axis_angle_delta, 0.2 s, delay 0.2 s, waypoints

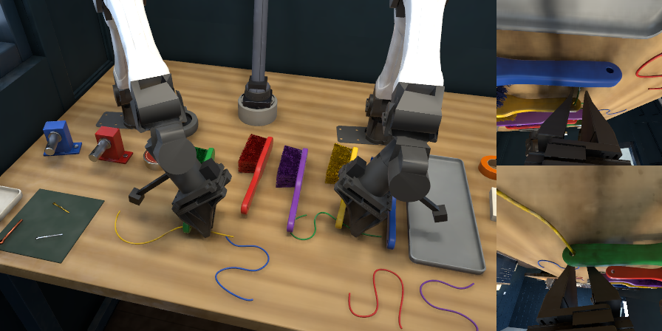R 408 -59 865, 16 57 -81, -98 3 -17, 20. L 377 223 865, 4 -50 -86, 97 -20 17, 20. Camera 930 80 1474, -76 -9 -65, -11 99 0

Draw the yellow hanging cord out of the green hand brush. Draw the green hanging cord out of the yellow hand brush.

right position: -0.4 0.0 -0.2; gripper: 0.0
left position: -0.4 0.0 -0.2; gripper: 0.0
